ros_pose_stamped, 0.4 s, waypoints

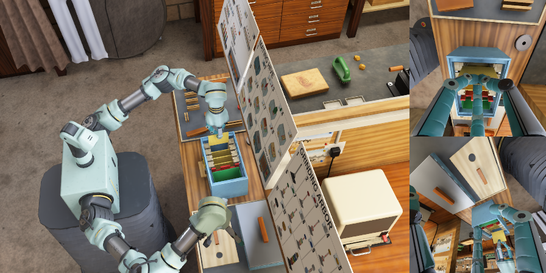R 484 -322 229, 13 34 -93, -50 84 23, 101, tips 0 -109 130, 29 16 146, -29 17 147. L 549 77 179, -1 -4 -100, 83 56 -3, 0, tips 0 7 146, 5 -2 144, -8 -5 146. Base. Camera 414 -936 1527, 5 60 -80, 98 -16 -7
right_pose: {position: {x: 0.4842, y: -0.3216, z: 0.2292}, orientation: {x: -0.243, y: 0.952, z: 0.151, w: 0.109}}
right_gripper: {position: 0.1012}
right_thumb: {thumb_x: 0.0000, thumb_y: -0.1094, thumb_z: 0.1301}
right_index: {index_x: 0.0290, index_y: 0.0164, index_z: 0.1463}
right_middle: {middle_x: -0.0287, middle_y: 0.0166, middle_z: 0.1468}
left_pose: {position: {x: 0.5486, y: 0.0769, z: 0.1789}, orientation: {x: 0.471, y: 0.882, z: -0.018, w: 0.006}}
left_gripper: {position: 0.0000}
left_thumb: {thumb_x: 0.0000, thumb_y: 0.0070, thumb_z: 0.1461}
left_index: {index_x: 0.0054, index_y: -0.0016, index_z: 0.1445}
left_middle: {middle_x: -0.0082, middle_y: -0.0051, middle_z: 0.1459}
base: {forward: 0.0000, left: 0.0000, turn_left: 0.000}

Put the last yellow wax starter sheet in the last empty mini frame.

right_pose: {position: {x: 0.4842, y: -0.3214, z: 0.2292}, orientation: {x: -0.243, y: 0.952, z: 0.151, w: 0.109}}
right_gripper: {position: 0.1017}
right_thumb: {thumb_x: 0.0000, thumb_y: -0.1099, thumb_z: 0.1305}
right_index: {index_x: 0.0291, index_y: 0.0166, index_z: 0.1463}
right_middle: {middle_x: -0.0282, middle_y: 0.0164, middle_z: 0.1466}
left_pose: {position: {x: 0.5492, y: 0.0777, z: 0.1747}, orientation: {x: 0.471, y: 0.882, z: -0.018, w: 0.006}}
left_gripper: {position: 0.0127}
left_thumb: {thumb_x: 0.0000, thumb_y: -0.0102, thumb_z: 0.1351}
left_index: {index_x: -0.0147, index_y: 0.0089, index_z: 0.1303}
left_middle: {middle_x: 0.0136, middle_y: 0.0079, middle_z: 0.1299}
